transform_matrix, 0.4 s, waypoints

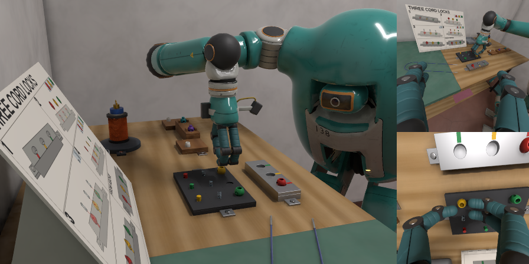R 485 -131 37, 1 1 -100, 62 79 2, 17, tips 0 -18 130, 12 16 131, -12 17 131. L 452 270 216, 36 -87 -33, -91 -41 8, 126, tips 0 75 145, 12 -74 147, -12 -74 147. Base. Camera 1120 312 338, -75 -60 -29, -62 78 -2
right matrix: -0.786 0.619 0.010 0.485 0.619 0.785 0.011 -0.131 -0.001 0.015 -1.000 0.037; gripper: 0.017; thumb: 0.000 -0.018 0.130; index: 0.012 0.016 0.131; middle: -0.012 0.017 0.131
left matrix: 0.207 -0.909 0.363 0.452 -0.269 -0.409 -0.872 0.270 0.941 0.083 -0.329 0.216; gripper: 0.126; thumb: 0.000 0.075 0.145; index: 0.012 -0.074 0.147; middle: -0.012 -0.074 0.147
base: 0.000 0.000 0.000

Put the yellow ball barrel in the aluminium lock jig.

right matrix: -0.785 0.619 0.009 0.486 0.619 0.785 0.008 -0.136 -0.002 0.012 -1.000 0.033; thumb: 0.000 -0.017 0.129; index: 0.012 0.016 0.130
left matrix: 0.207 -0.909 0.363 0.452 -0.270 -0.410 -0.872 0.270 0.940 0.083 -0.330 0.216
